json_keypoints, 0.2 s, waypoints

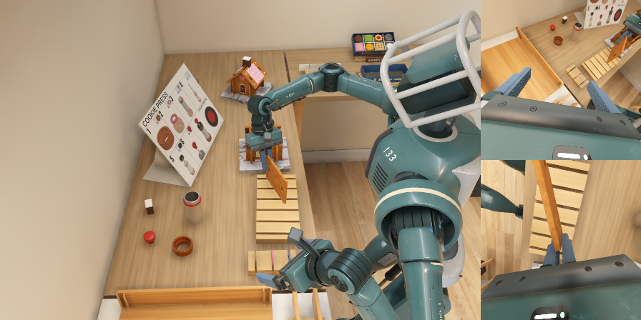R 468 -93 150, -18 26 -95, 78 62 2, 7. L 318 375 318, 65 -40 -65, -51 -86 2, 110. Base. Camera 217 917 1092, 24 -71 -66, -96 -29 -4
{"right": {"points": [489.6, -124.1, 264.5, 458.0, -101.8, 150.1, 479.0, -85.0, 150.7]}, "left": {"points": [240.3, 422.6, 395.8, 285.1, 318.8, 319.4, 351.2, 430.7, 316.7]}, "base": [0.0, 0.0, 0.000]}

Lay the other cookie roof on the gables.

{"right": {"points": [483.4, -154.5, 262.6, 452.3, -119.2, 151.3, 478.1, -108.7, 150.9]}, "left": {"points": [240.2, 422.4, 395.9, 285.0, 318.7, 319.4, 351.2, 430.6, 316.8]}, "base": [-0.2, 0.0, 0.000]}
